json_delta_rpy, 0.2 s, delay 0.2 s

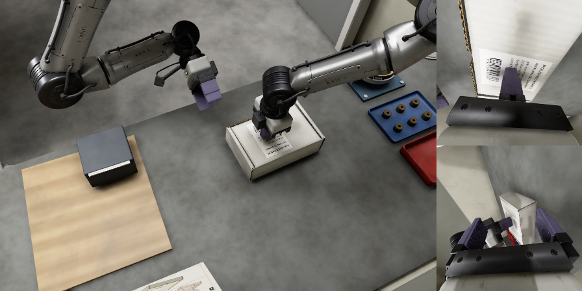R 177 -133 120, 88 1 -47, -47 0 -88, 93. L 302 -21 79, 0 0 -100, 100 1 0, 0. Base. Camera 715 -378 866, -46 24 -85, 43 90 2

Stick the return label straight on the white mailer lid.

{"left": {"position": {"x": -9.6, "y": 0.2, "z": -9.7}, "grip": 0.01}}
